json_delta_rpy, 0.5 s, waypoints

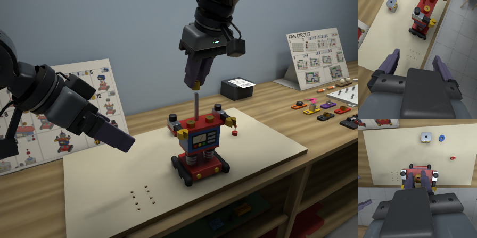R 240 30 272, 37 13 -92, 33 -94 0, 20. L 146 227 225, 26 -58 -77, -91 -41 0, 90. Base. Camera -219 195 430, 85 -23 -47, -28 -96 -4

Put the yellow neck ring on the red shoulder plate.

{"right": {"position": {"x": -0.1, "y": -0.4, "z": -9.4}, "grip": 0.12}, "left": {"position": {"x": -0.3, "y": 0.0, "z": 0.1}}, "base": {"forward": 0.0, "left": -0.1, "turn_left": 0.0}}
